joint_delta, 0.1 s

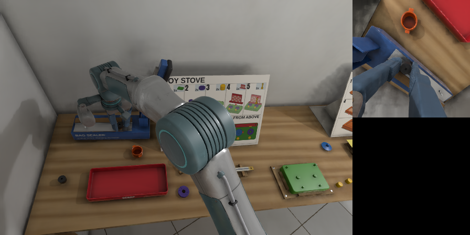R joints 1 42 73 0 64 9, 692 -12 81, 0 1 -100, 18 98 1, 24. Torso joints 56. Base. Camera 219 172 752, 43 -46 -78, -65 -76 9

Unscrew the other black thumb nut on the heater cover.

R501494512501496258490 B500500500
